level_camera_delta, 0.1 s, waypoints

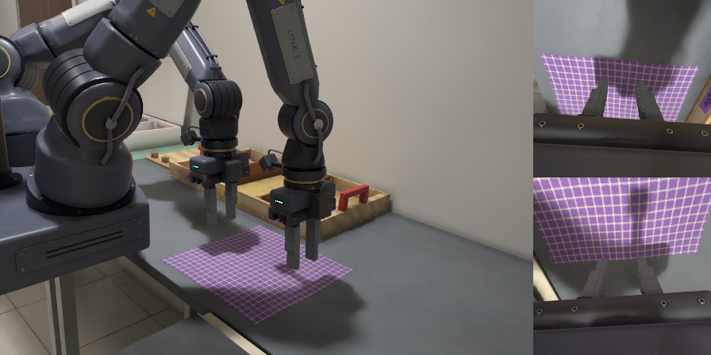R 82 350 657, 7 100 -7, 71 0 70, 36. L -65 350 807, 7 100 -7, 71 0 71, 36. Base. Camera 1192, 2 31 95, 100 -6 0

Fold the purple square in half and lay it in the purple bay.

R505534499 L503535497499499500500 B500500500
